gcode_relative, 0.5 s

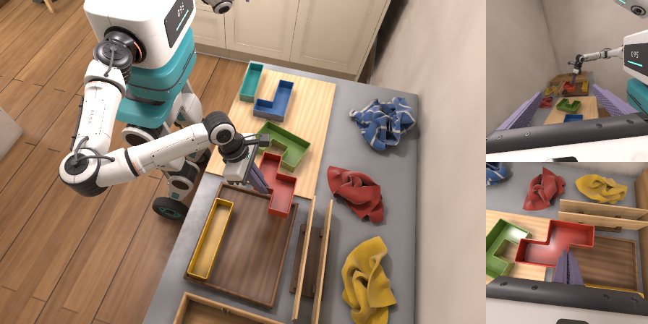R 493 -375 124, 45 -2 -89, -4 -100 0, 3. L 371 192 334, 25 -96 -10, -97 -24 -7, 128. Base. Camera 539 -785 935, -13 50 -85, 97 25 0

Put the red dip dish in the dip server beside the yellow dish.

T1 G91 G1 X-37.1 Y-108.7 Z-18.7 A0.0 B0.1 C-0.3 S0.0
